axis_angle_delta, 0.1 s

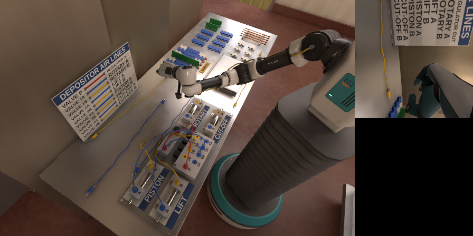R 381 -621 965, -45 -61 -66, 76 -64 8, 11, tips 17 29 106, 17 66 108, 7 43 74, -10 40 66, -21 39 60. Base. Camera 785 84 1688, -34 -48 -81, -86 50 7

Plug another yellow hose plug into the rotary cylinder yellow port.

position: -3.1 -5.0 -2.5; rotation: 0.22 -0.05 -0.97 16.9; gripper: 1.1; thumb: 0.0 -0.1 0.0; index: 0.0 0.0 0.0; middle: 0.0 0.0 0.0; ring: 0.0 0.0 -0.1; little: 0.1 0.0 -0.1
base: 0.0 0.0 0.0
